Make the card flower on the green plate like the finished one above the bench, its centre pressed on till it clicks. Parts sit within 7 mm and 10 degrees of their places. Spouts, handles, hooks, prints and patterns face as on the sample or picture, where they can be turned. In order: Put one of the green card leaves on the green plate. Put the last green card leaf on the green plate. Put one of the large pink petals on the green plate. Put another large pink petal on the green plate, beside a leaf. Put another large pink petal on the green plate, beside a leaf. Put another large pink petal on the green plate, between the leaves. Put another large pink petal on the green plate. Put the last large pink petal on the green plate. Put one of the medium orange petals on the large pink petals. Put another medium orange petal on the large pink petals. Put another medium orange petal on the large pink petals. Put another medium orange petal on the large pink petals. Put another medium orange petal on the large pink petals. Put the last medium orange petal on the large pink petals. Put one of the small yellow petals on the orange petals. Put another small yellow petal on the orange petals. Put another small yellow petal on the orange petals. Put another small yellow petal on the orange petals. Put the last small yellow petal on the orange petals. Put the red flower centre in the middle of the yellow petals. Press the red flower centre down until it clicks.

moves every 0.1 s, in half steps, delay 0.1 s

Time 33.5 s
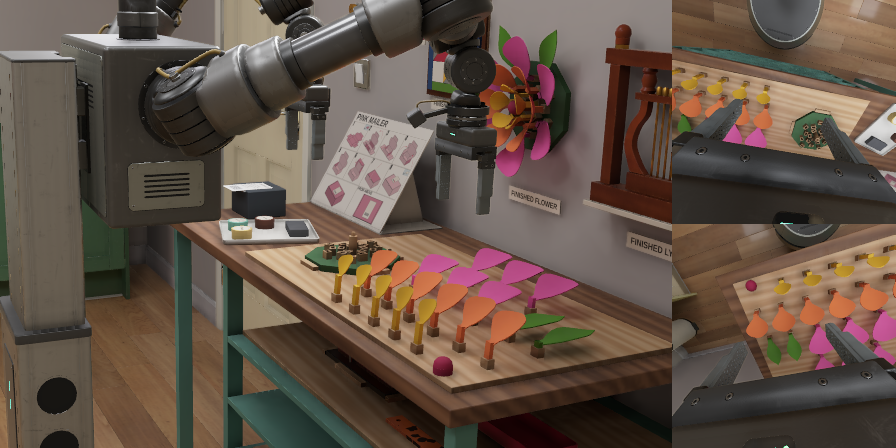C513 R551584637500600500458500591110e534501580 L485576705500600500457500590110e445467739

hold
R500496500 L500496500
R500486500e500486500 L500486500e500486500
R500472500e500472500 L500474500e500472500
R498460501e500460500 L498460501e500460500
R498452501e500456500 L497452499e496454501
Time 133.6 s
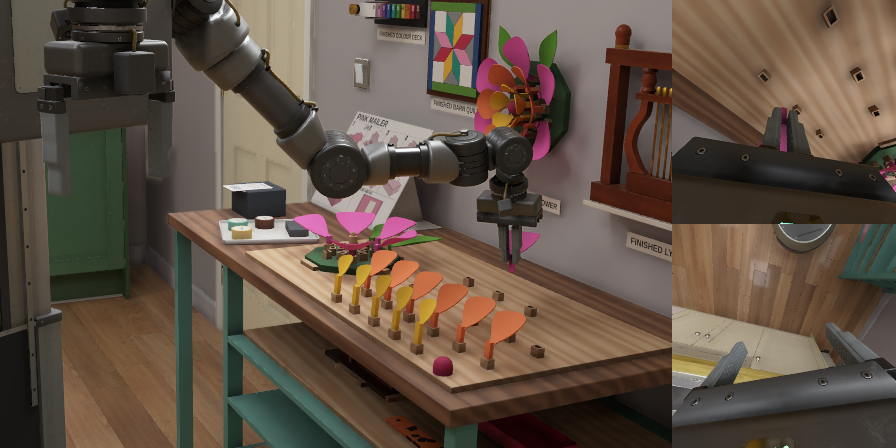C513 R447546474500600500558500581110e389463461 L581622692511598518408503539010e498575670

L456490537501460497500
L453490540501460497500
L452490543503460497500
L450490544503460497500
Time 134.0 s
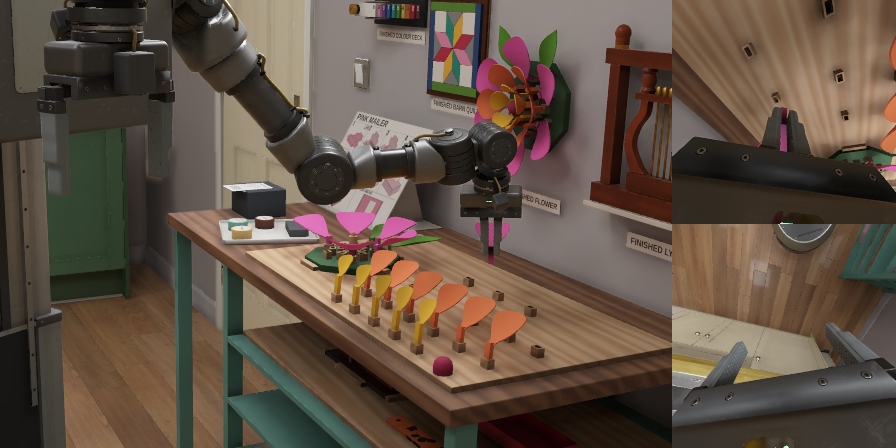C513 R447546474500600500558500581110e389463461 L572620700508597522401505512010e491578675

L446492545502462499500
L445492548502462499500
L444492550502462499500
L442492553501460497500
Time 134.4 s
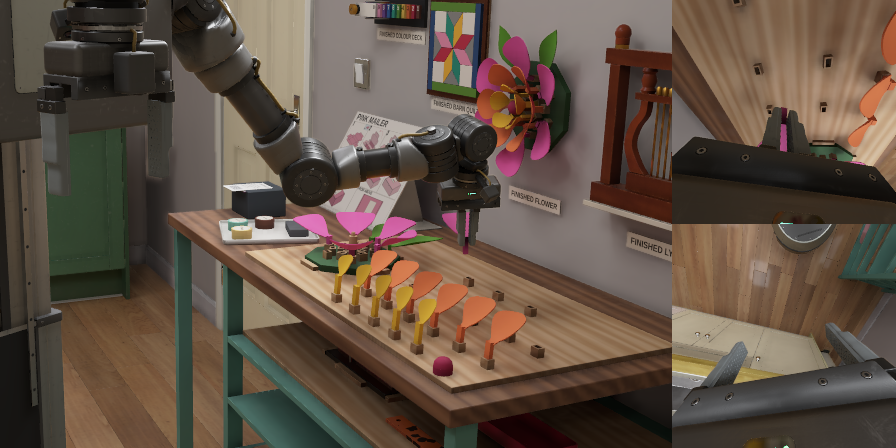C513 R447546474500600500558500581110e389463461 L561618710503597525402507484010e484580682

L439492554502460499500
L437492555502460499500
L437492557502462499500
L436492557502460499500
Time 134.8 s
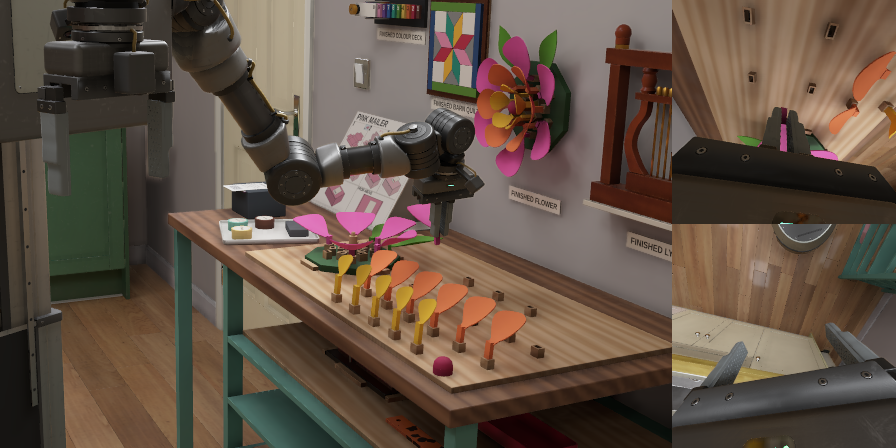C513 R447546474500600500558500581110e389463461 L548616721497597525410509457010e477580690

L437494555503460501500
L437494555501460502500
L437496555501460502500e468496529
L437496555501460502500
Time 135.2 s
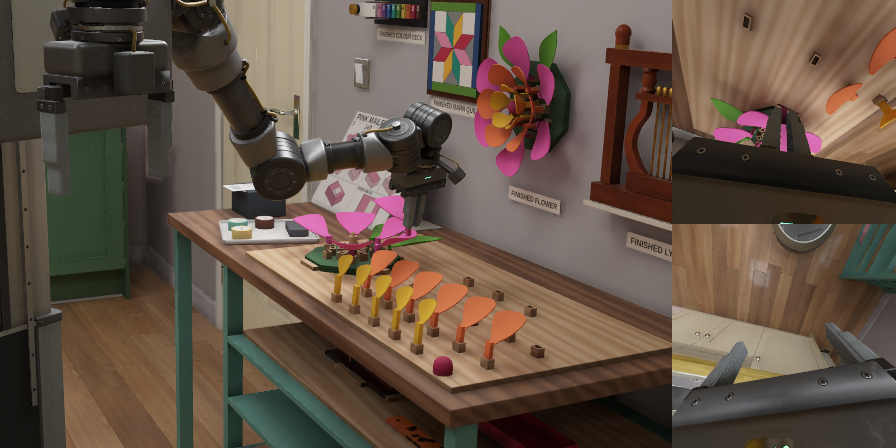C513 R447546474500600500558500581110e389463461 L535615732490596524426509433010e470579697

L438498552501460502500
L440498551501460502500
L441500549499460503500e480498516
L443502548499460504500e485504501
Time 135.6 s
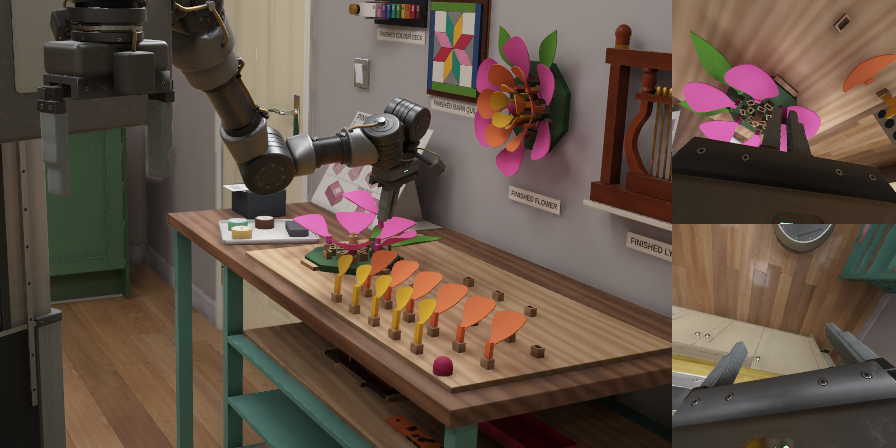C513 R447546474500600500558500581110e389463461 L522614743483596520448508415010e465578701

L446504545499458503500e492506495
L449506542497460503500e499504496
L450510539497460503500e501500502
L455510535496460501500e501494508
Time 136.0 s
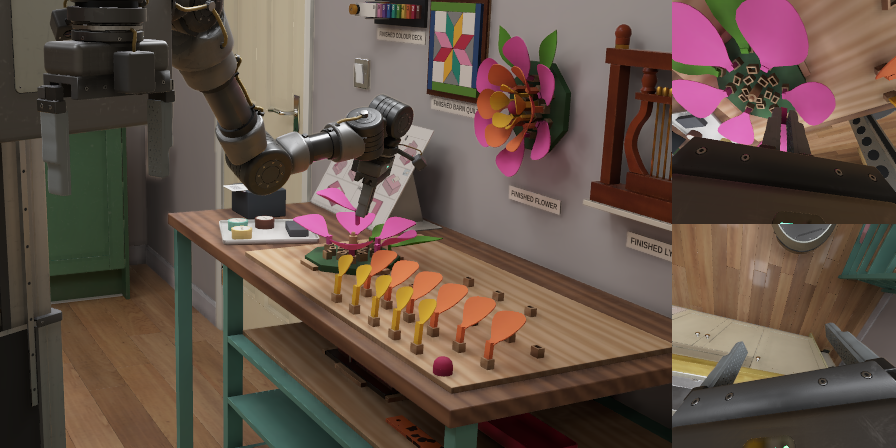C513 R447546474500600500558500581110e389463461 L511616752475596512475505403010e464579701

L459512534496458501500e499488515
L462516531496458501500
L469520526498460501500
L474524522497460499500
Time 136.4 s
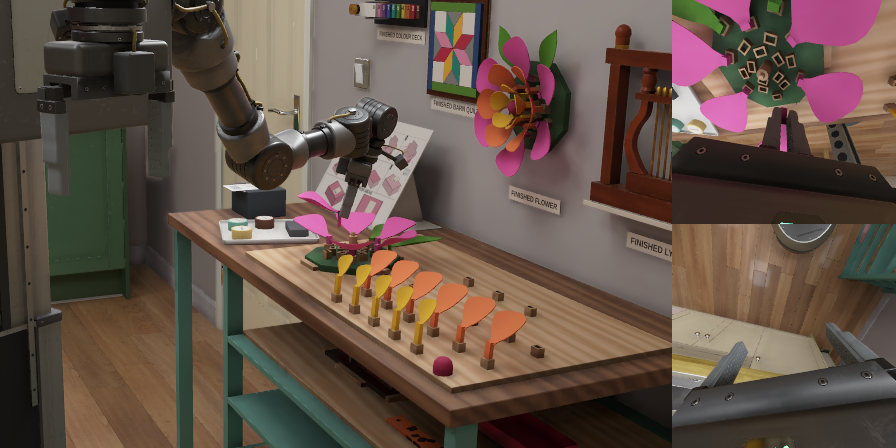C513 R447546475500600500558500581110e389463461 L503619759473596501504502400010e464577704

L476530517497460499500
L481534513497460497500
L490534508499464496500
L495532504501470497500
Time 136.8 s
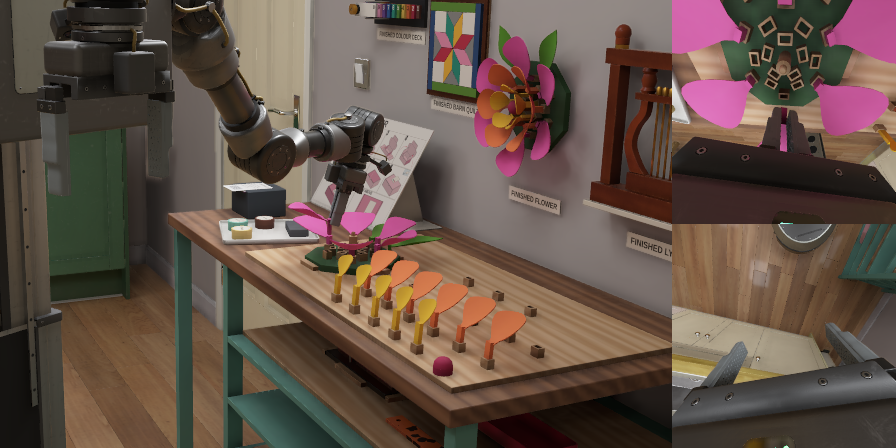C513 R447546474500600500558500581110e389463461 L499625762475597491532500405010e466574706

L498526501502480499500
L500518500502490499500
hold
hold
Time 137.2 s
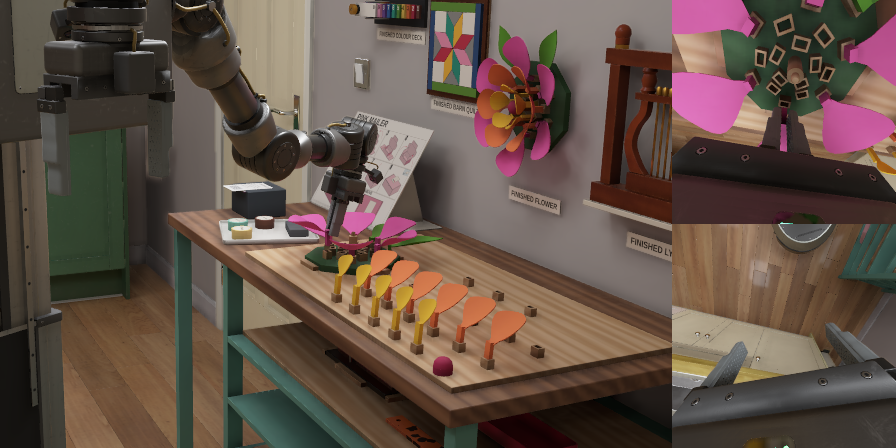C513 R447546474500600500558500581110e389463461 L498630763478597489544500410010e467574705

L500500500500500500500
hold
hold
L499504498498500501500
L499512498499500503500
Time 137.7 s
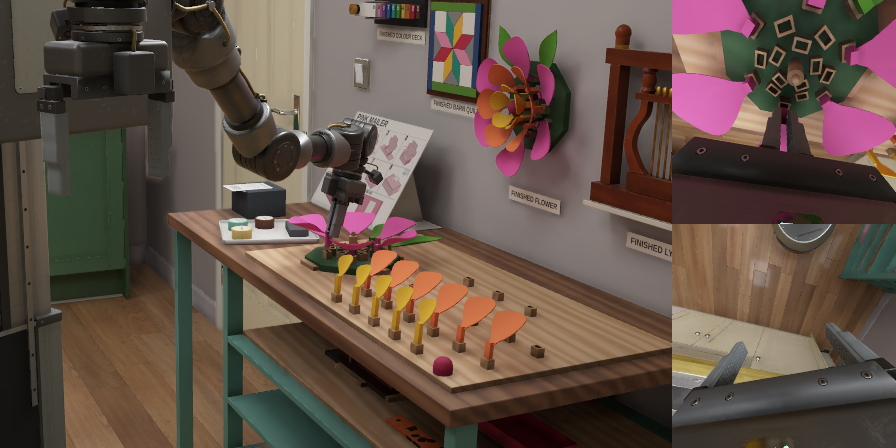C513 R447546474500600500558500581110e389463461 L498630763478597489544500410010e467574705

L499522498499500503500
L500526500
L500526500
L500522500
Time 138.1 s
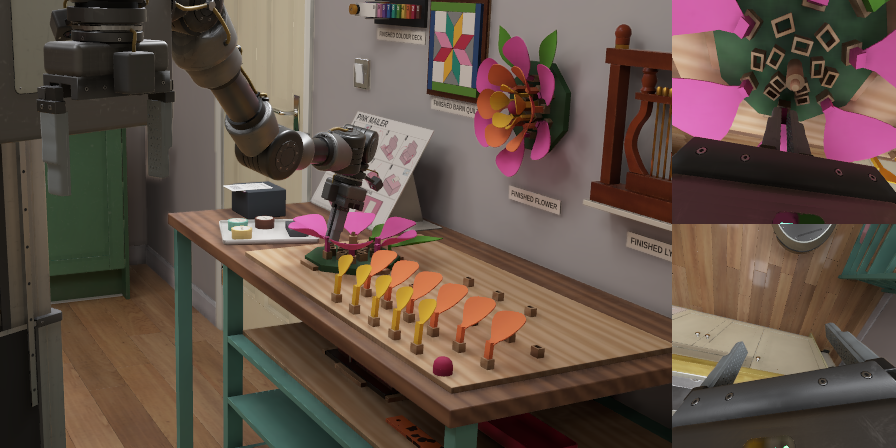C513 R447546474500600500558500581110e389463461 L498634762476596488544500410010e469573705

L500514500
hold
hold
hold
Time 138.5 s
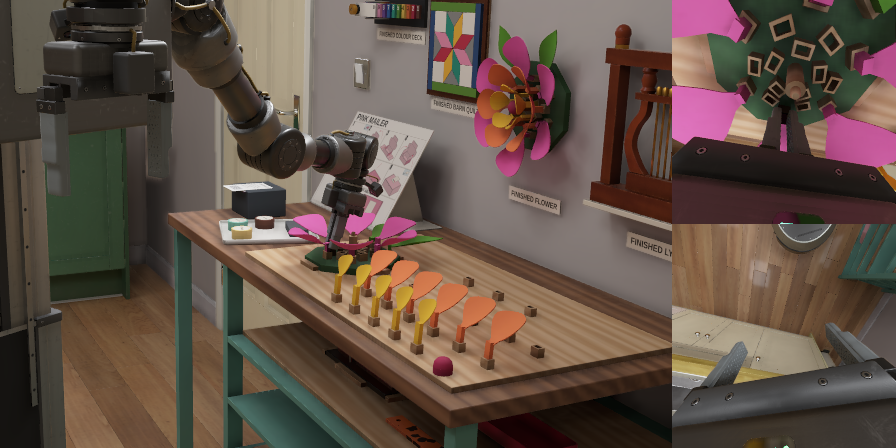C513 R447546474500600500558500581110e389463461 L498636762476596488544500410010e470573705

hold
L500502500500500500508
hold
hold
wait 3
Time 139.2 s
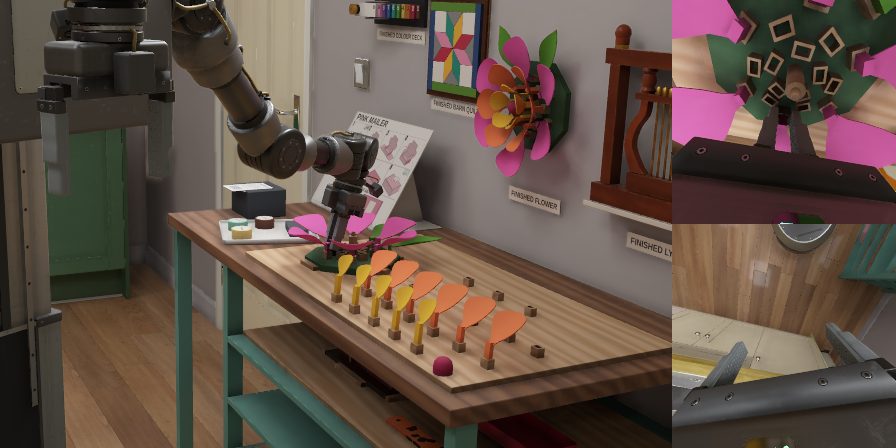C513 R447546475500600500558500581110e389463461 L498637762476596488544500410018e470573705

L503482501
L508466504
L510462503501512497500
L508470499503526497504
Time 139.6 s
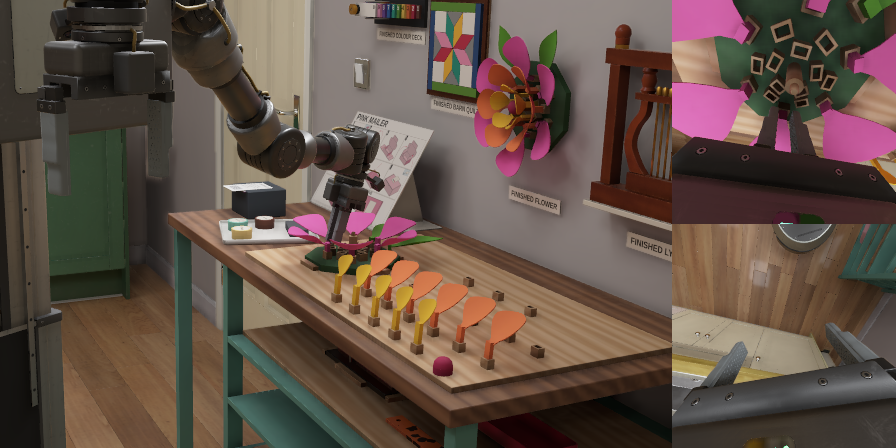C513 R447546474500600500558500581110e389463461 L500631763477597489542500409018e469573706

L509474490506534498500
L512472485506538498500
L512474474506538500500
L514476469507538502500
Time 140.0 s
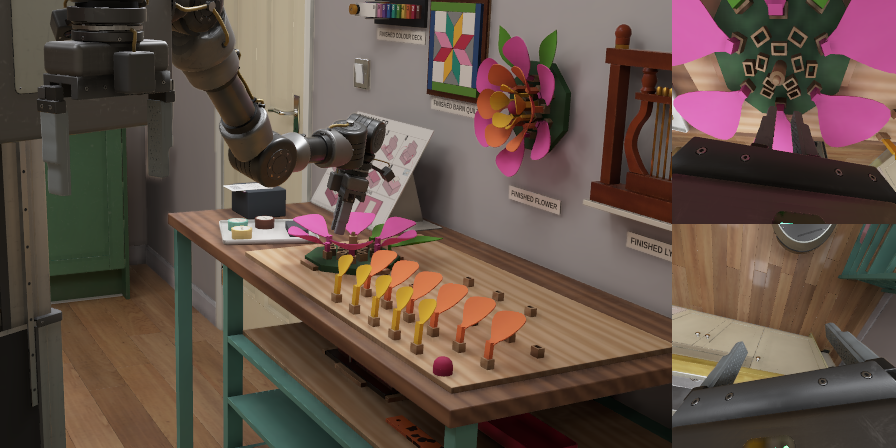C513 R447546474500600500558500581110e389463461 L502626760476597500517504402022e464578702

L516480462508538504500
L515482460508540504500
L516484456510540503500
L517484453510538503500e475524473
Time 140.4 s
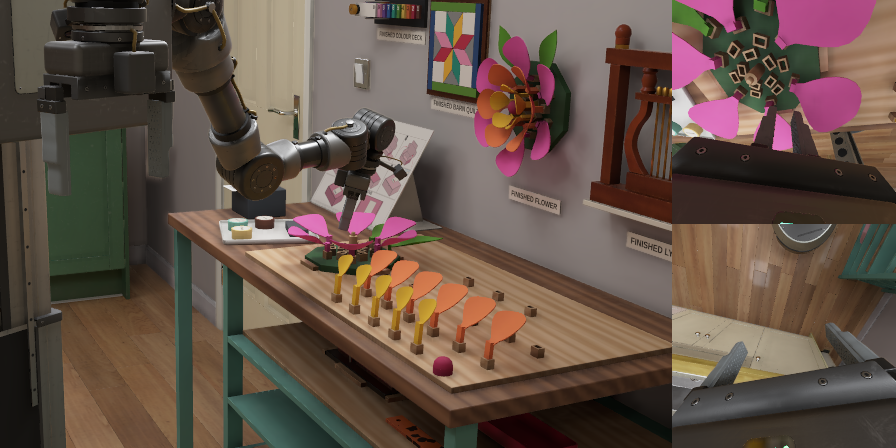C513 R447546474500600500558500581110e389463461 L506622752476596513489510401022e458583698

L518484449510538503500
L519486446510538503500
L521488446510538503500
L520490444509538501500
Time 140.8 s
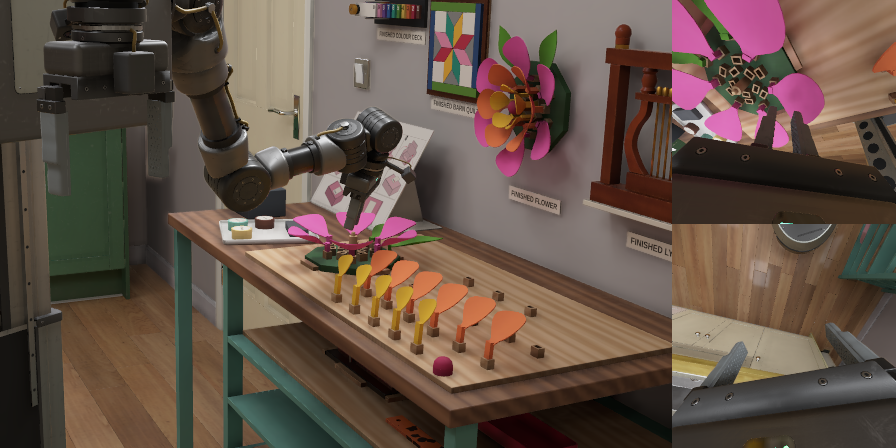C513 R447546474500600500558500581110e389463461 L510619741479594527462517409022e453587694

L520490444509538501500
L520492444508540499500
L520492444506540500500
L519494442506538500500
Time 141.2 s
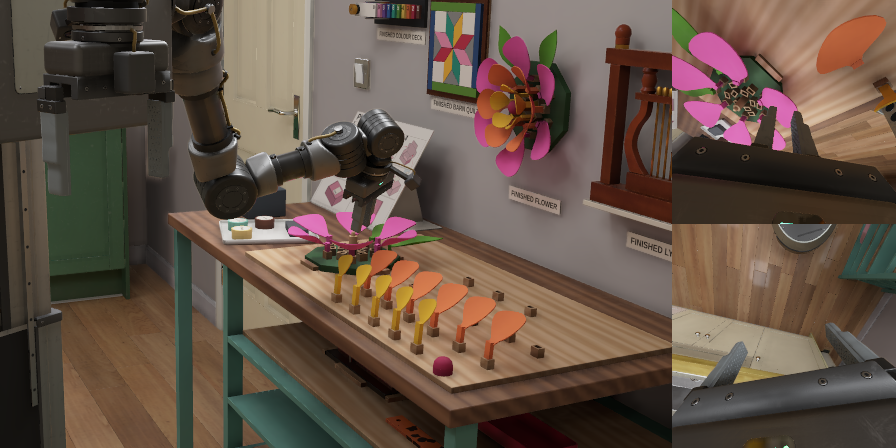C513 R447546474500600500558500581110e389463461 L514617729488592537438522425022e448589690

L521494441504538499500
L521496441504538499500
L522496443501538497500
L521498441501538497500
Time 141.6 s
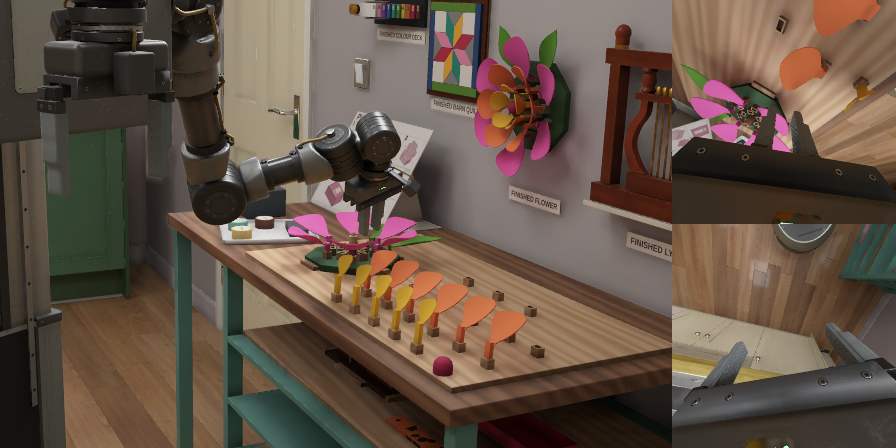C513 R447546474500600500558500581110e389463461 L518616717500591542420525446022e445591687

L521498441499538498500
L521498439500538500500
L521500439500538500500e497514463
L521500439497538499500e498514460
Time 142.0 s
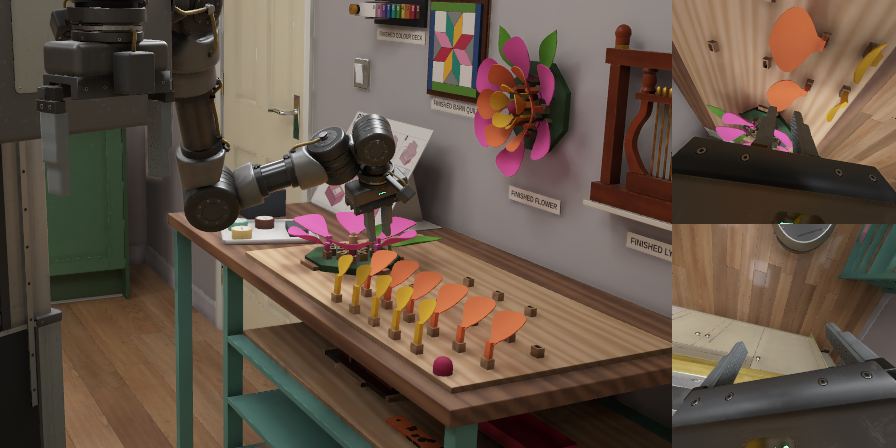C513 R447546474500600500558500581110e389463461 L523616705512591540408526469022e444594682

L523500439497538499500e500514460
L520500438498538501500e504512463
L521500435496538501500e505512460
L521502435497536503500e508512459
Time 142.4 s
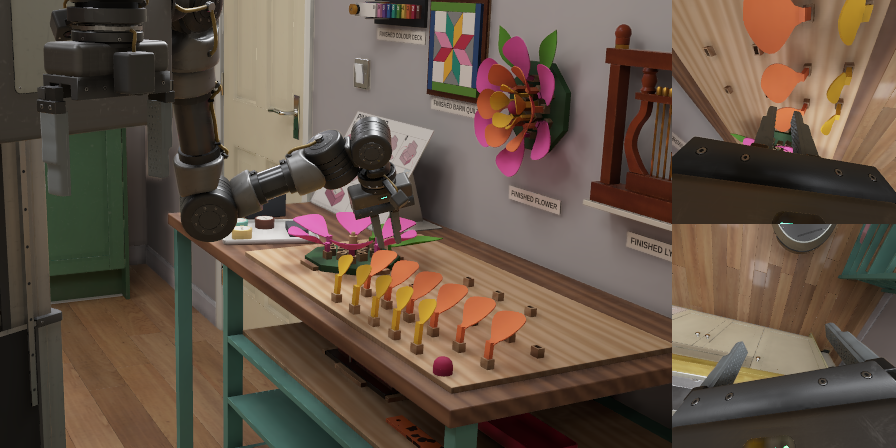C513 R447546474500600500558500581110e389463461 L527616691522591534403525495022e444596674

L521502435497536503500e512510455
L521502435495536504500e515510452
L522502432496536506500e519508453
L522504431496534506500
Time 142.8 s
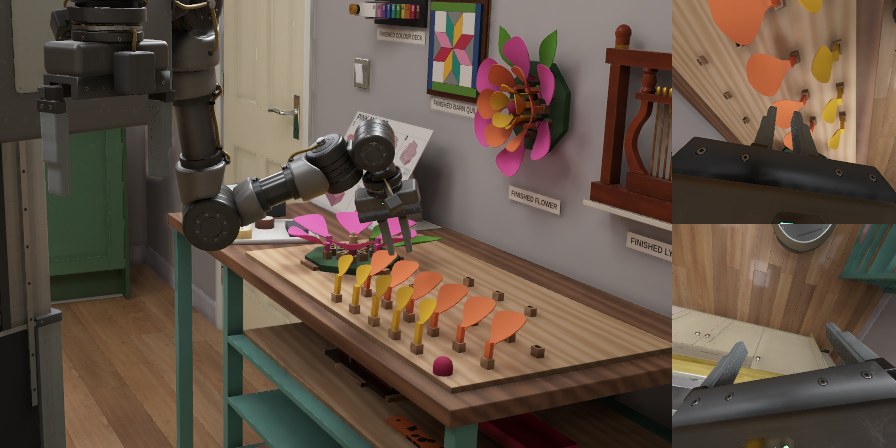C513 R447546474500600500558500581110e389463461 L532616678527593525404522519022e447598665

L523504428496534508500
L525504427497534510500
L526504425498534511500
L525506423498534511500
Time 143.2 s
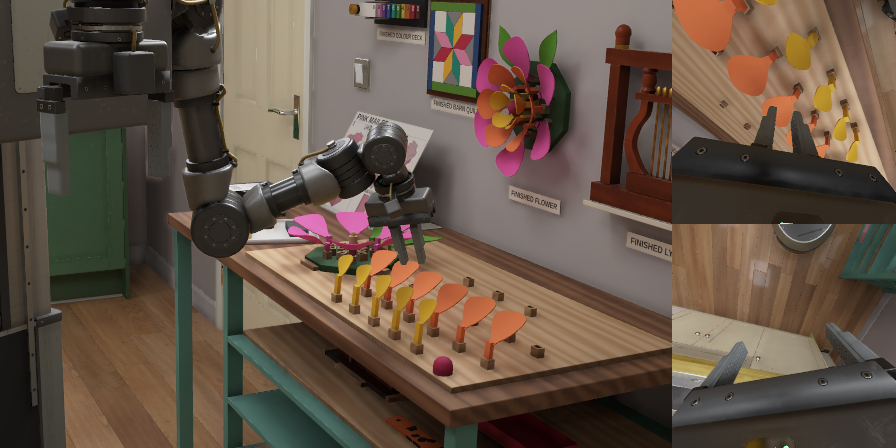C513 R447546474500600500558500581110e389463461 L537617663526595517411517542022e453599656

L526506425498534511500
L528508424500532513500
L529512426500532513500
L529518432502532512500
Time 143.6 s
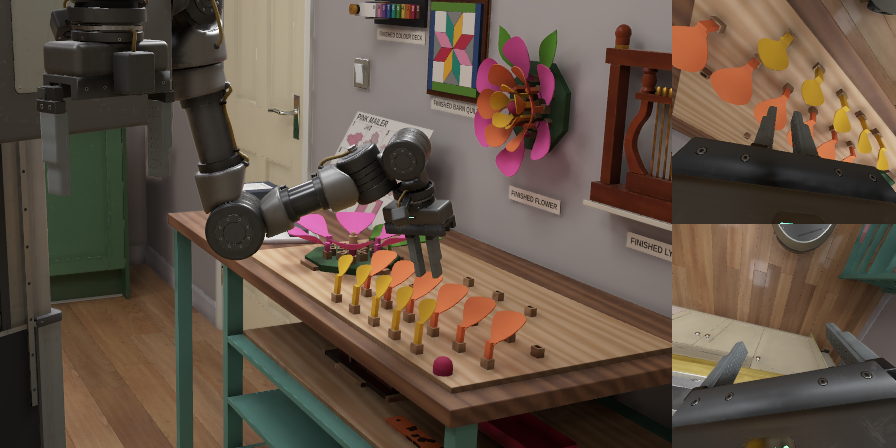C513 R447546474500600500558500581110e389463461 L542619647520597511422509562022e461597649

L528524441502534512500
L526528448503534509500
L522536460505536507500
L519540470504534505500
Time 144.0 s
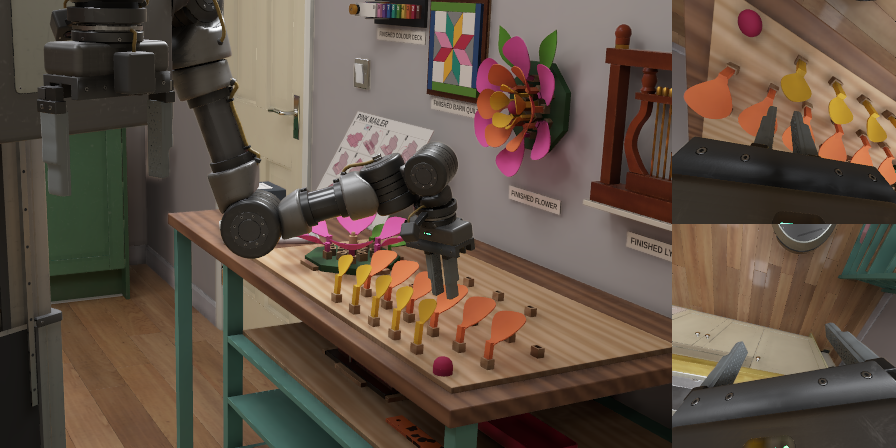C513 R447546474500600500558500581110e389463461 L548625636516598510439502579022e467595645

L514540484503530501500
L512534491500526500500
L506526498500518500500
L504516501500510500500
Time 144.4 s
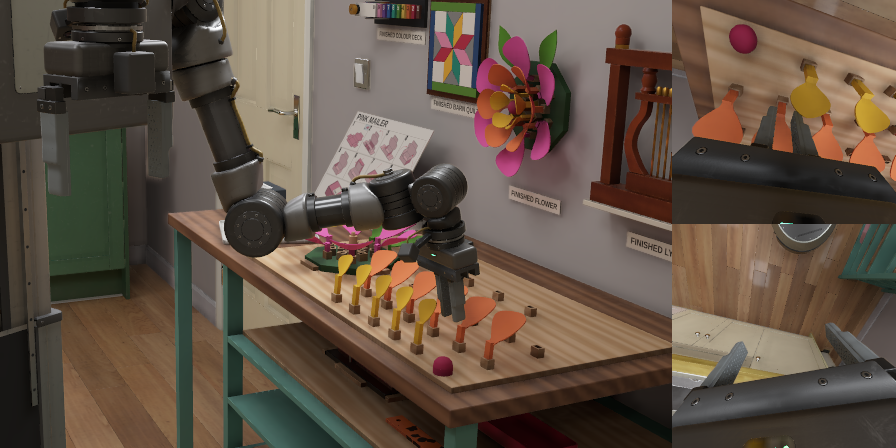C513 R447546474500600500558500581110e389463461 L550632634516598508454500589022e468595646

L501508502
hold
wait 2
L500500500
hold
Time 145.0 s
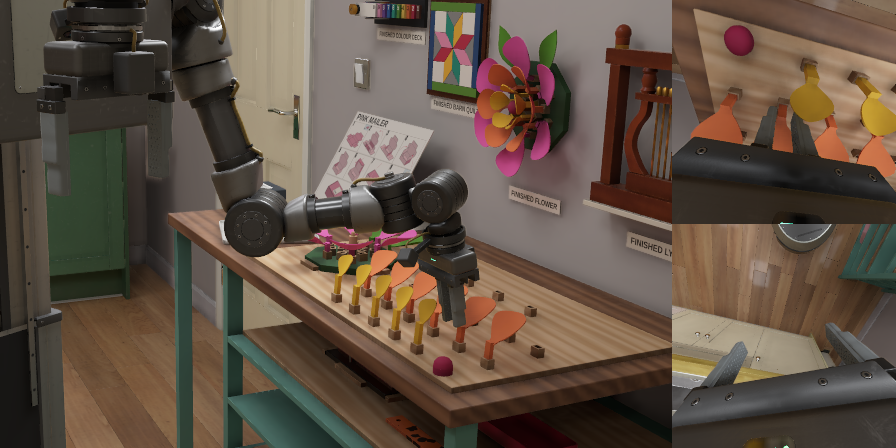C513 R447546474500600500558500581110e389463461 L550633634517598508456500590022e468595646

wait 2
L503508501
L505518502502500499500
L505522502
L503518501500500500496
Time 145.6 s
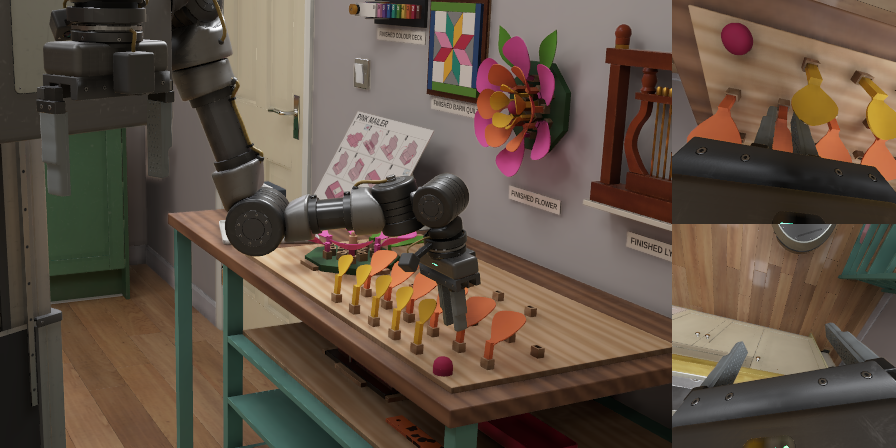C513 R447546474500600500558500581110e389463461 L551636634517598509456500590022e469595648

L502510499
L500506500500500500496
L500502500500500500496
L500500500500500500496
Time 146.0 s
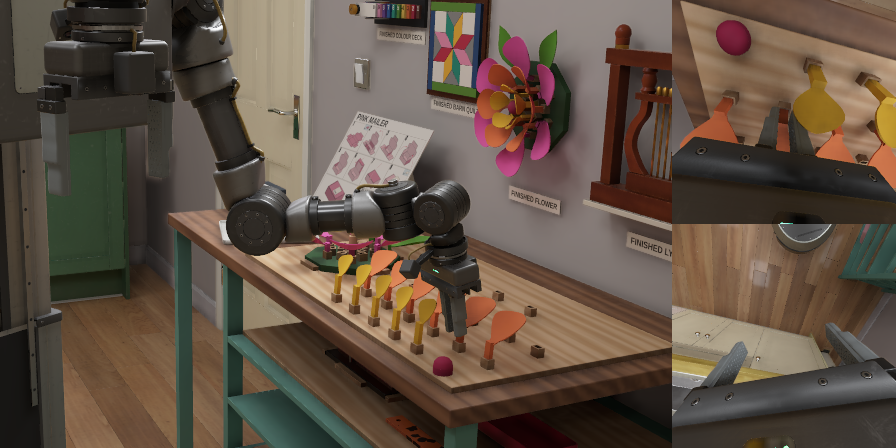C513 R447546474500600500558500581110e389463461 L551638634517598509456500590014e469595649

L500500500499500498497
L500500500499500498497
L501500502500500500497
L501500502500500500497
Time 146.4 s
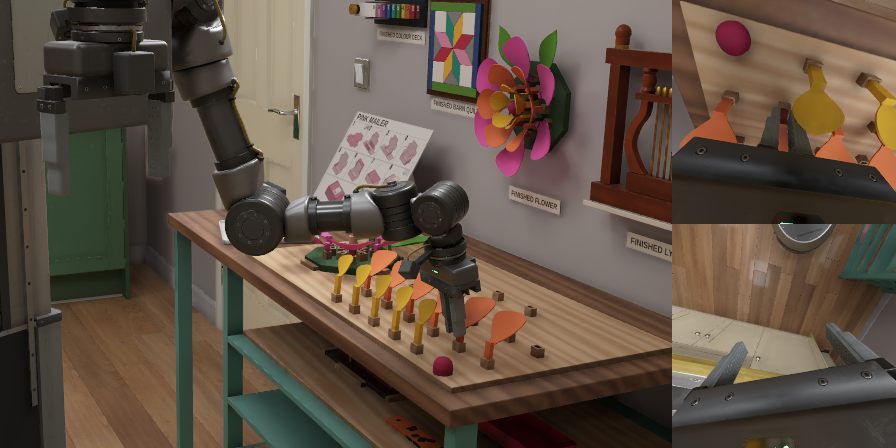C513 R447546474500600500558500581110e389463461 L551638634517598508456500590012e469595649

hold
hold
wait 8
L501490502
L503478501
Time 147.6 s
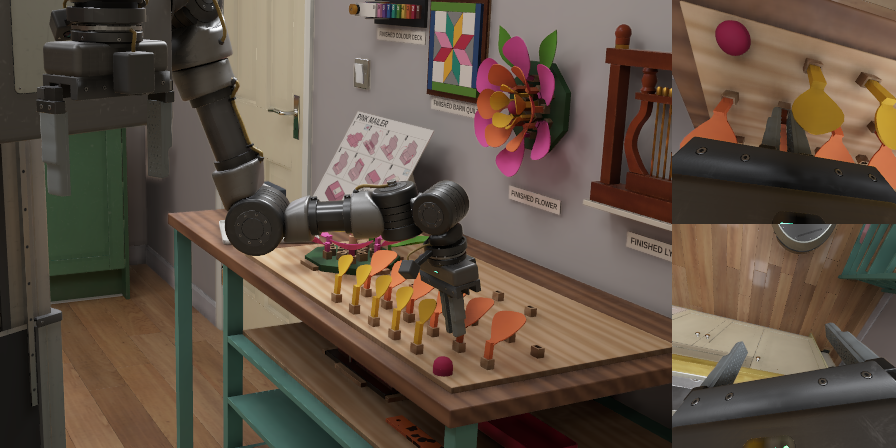C513 R447546474500600500558500581110e389463461 L551638634517598508456500590010e468595649

L502462499
L503454501500498500500
L500452506501486497500
L497454514501474496500
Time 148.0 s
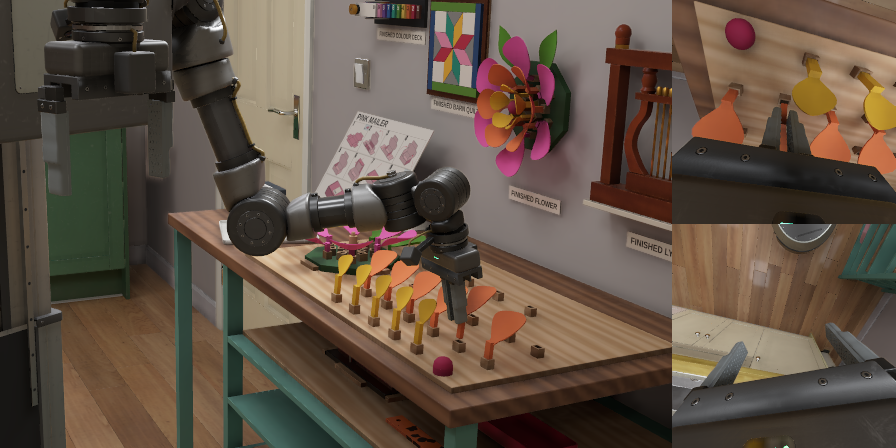C513 R447546474500600500558500581110e389463461 L552630635518598508455501589010e470595646

L489456527502468493500e496502508
L483460542501466491500e486504516
L475466556500466489500
L471470566502466487500
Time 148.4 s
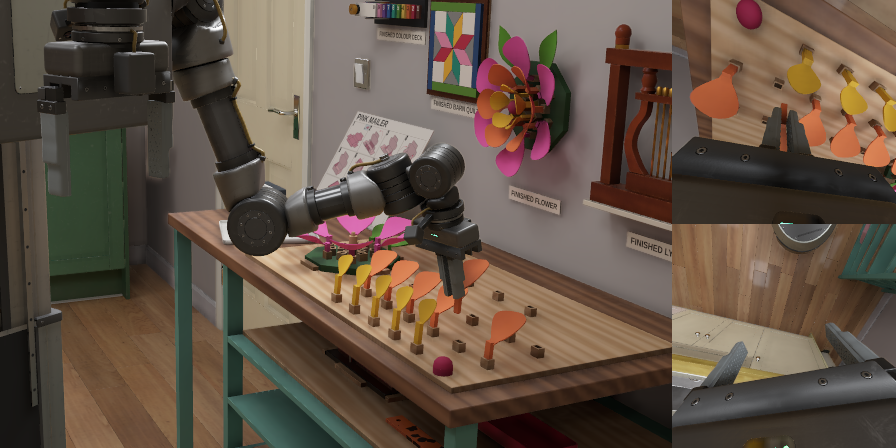C513 R447546474500600500558500581110e389463461 L549621641521597513436503576010e467595649

L466474578502466487500
L465478585503468486500
L464482594504468488500
L463484598506468487500
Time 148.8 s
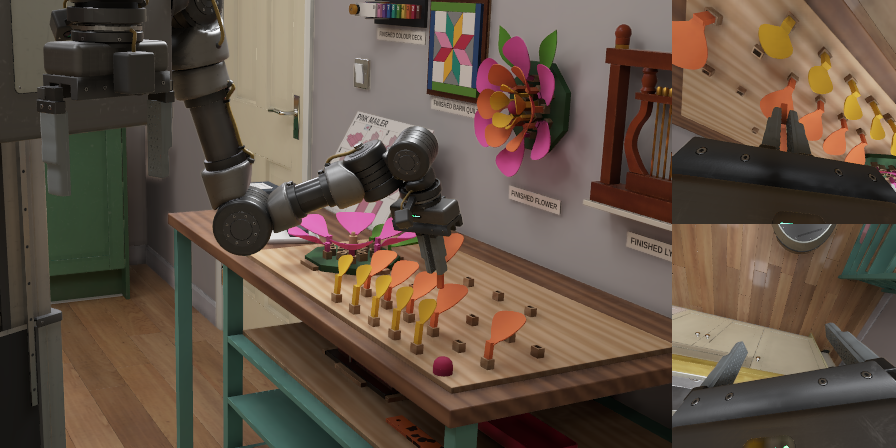C513 R447546474500600500558500581110e389463461 L542616657526594520420509560010e458597659

L463486603507466489500
L465490602505466492500
L467492603506466494500e470494547
L468494605507464495500e475492547
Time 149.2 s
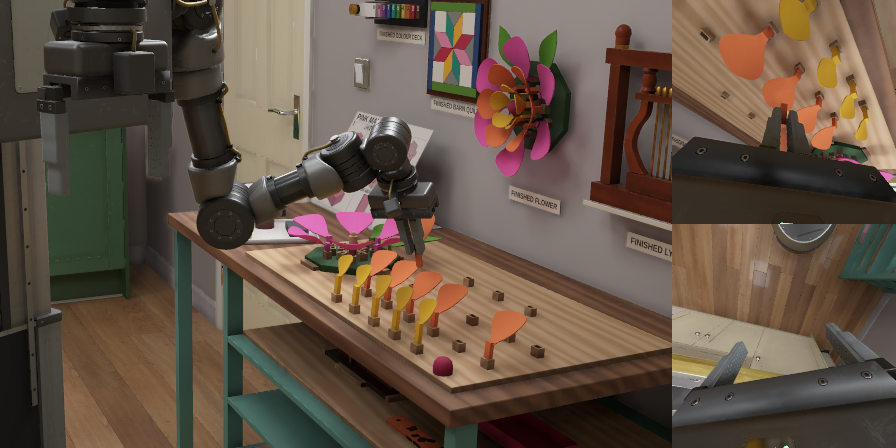C513 R447546474500600500558500581110e389463461 L535613678527592530409514539010e450596670

L470496604507462495500
L473498601506462498500
L474498599504462501500
L473498597504462501500
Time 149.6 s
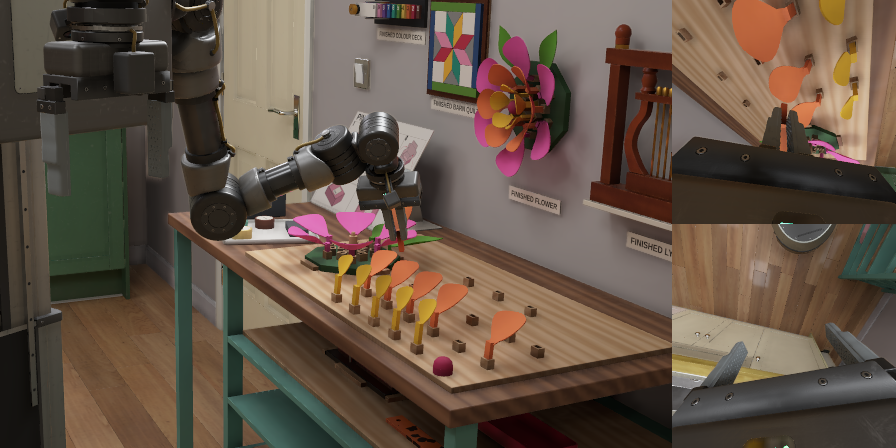C513 R447546474500600500558500581110e389463461 L529613699519590540402515514010e447594680

L474500594503462501500
L474500592503462501500
L474502588501462504500
L476502585499462504500
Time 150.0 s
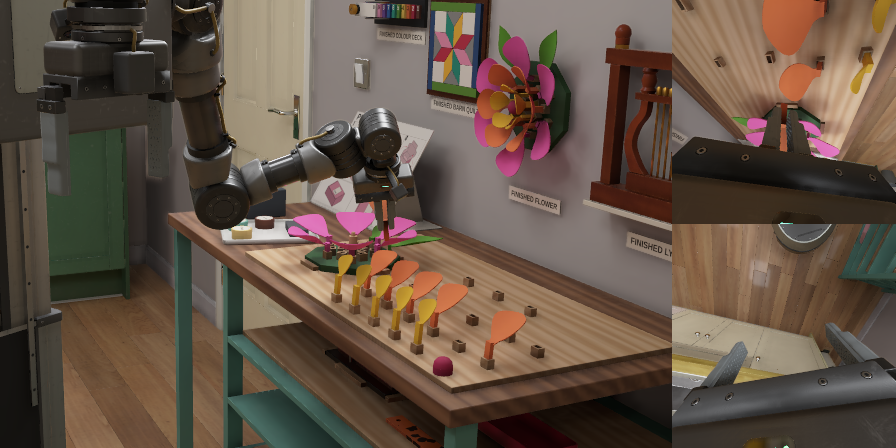C513 R447546474500600500558500581110e389463461 L524613719507589545402514488010e448590688

L476502581499460503500
L475504577499460503500
L474504575497460503500
L473504572496462501500
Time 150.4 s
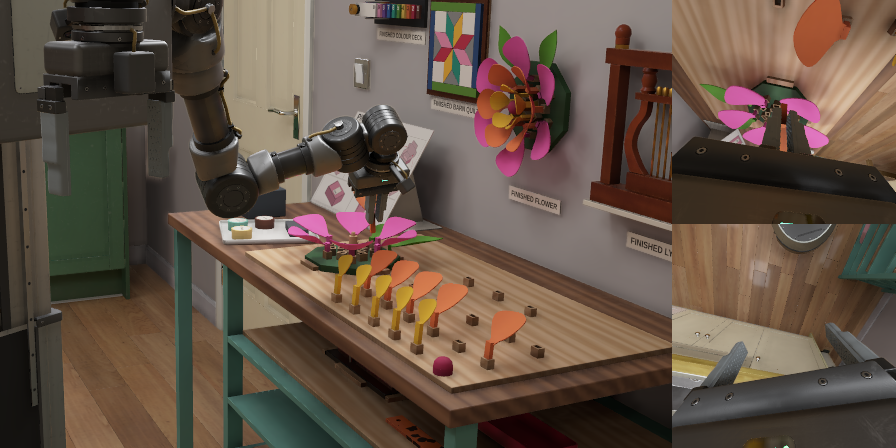C513 R447546474500600500558500581110e389463461 L518614736492590543409511460010e452587694

L474504569494462500500
L474506565494460500500
L475508560494460500500
L474508556494460500500
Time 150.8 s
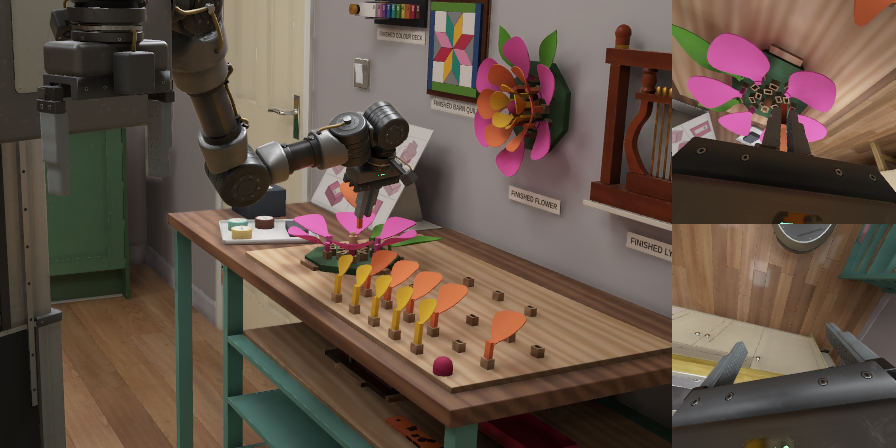C513 R447546474500600500558500581110e389463461 L513615750480592535424508436010e456582699

L473510550493462498500
L475510547493462498500
L475512543492462496500
L478514538492462496500
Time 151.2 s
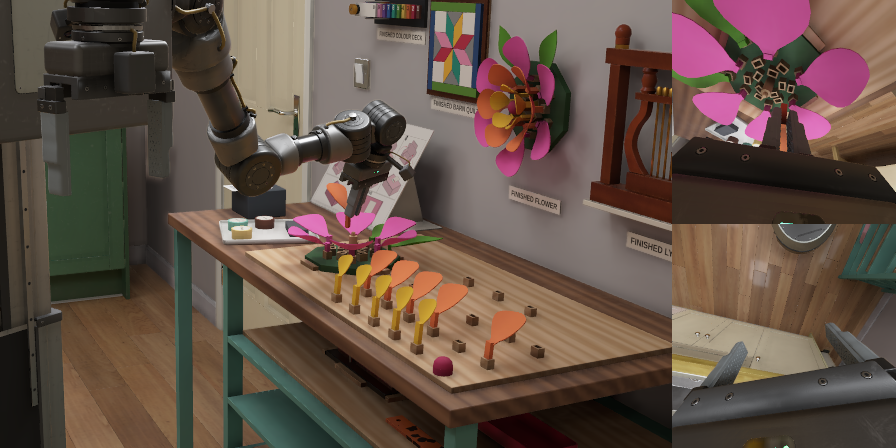C513 R447546474500600500558500581110e389463461 L508617760473593523445504417010e461578704

L480516533494462496500
L481518530494462496500
L483522523495464493500
L487524517496464495500
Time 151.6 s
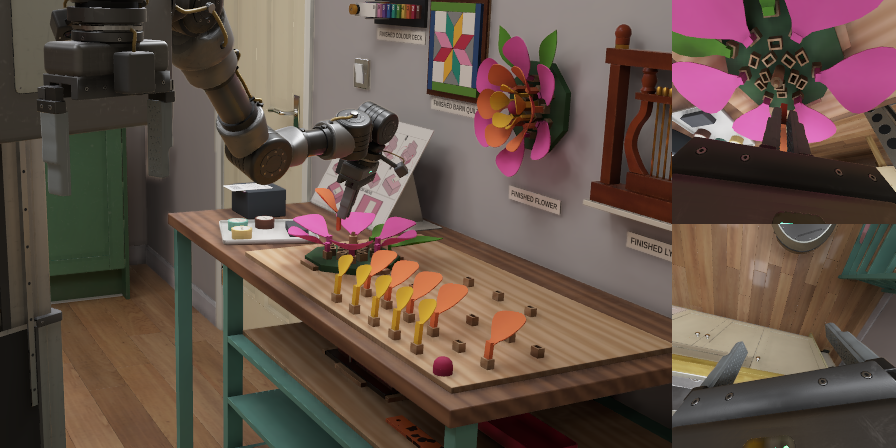C513 R447546474500600500558500581110e389463461 L503621767471595510470501405010e465574707

L491526512498468494500
L496522508499472496500
L498520501499482498500
L500514500502490499500
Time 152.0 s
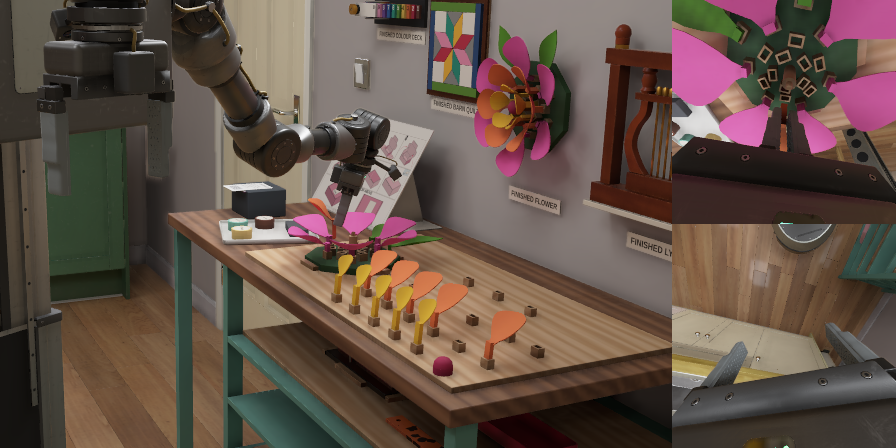C513 R447546474500600500558500581110e389463461 L502626769473596502491500400010e468571708

L500508500
hold
hold
hold
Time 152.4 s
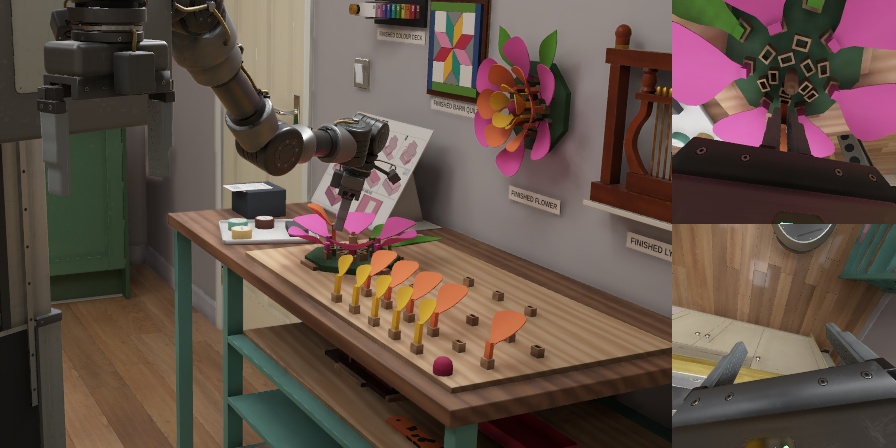C513 R447546474500600500558500581110e389463461 L502628769473596502494501400010e468572708

hold
L497506499499500503500
L496512499
L497522499499500503500
L500526500
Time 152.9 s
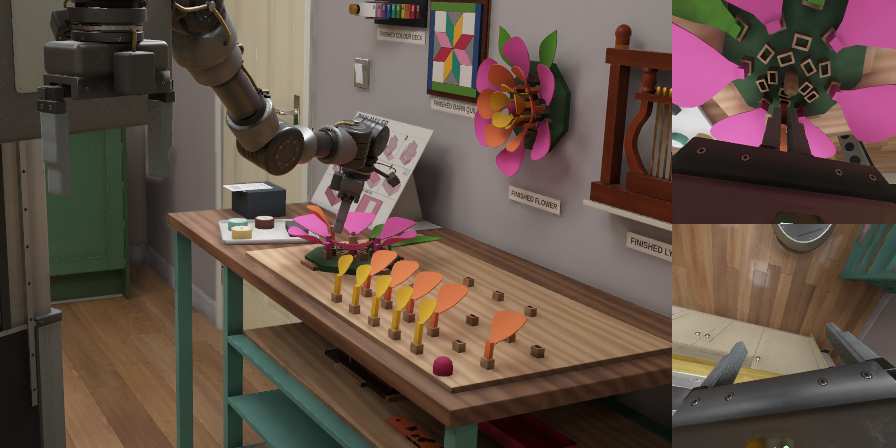C513 R447546474500600500558500581110e389463461 L501630769472596502494500400010e469571708

L500526500
L500522500
hold
hold
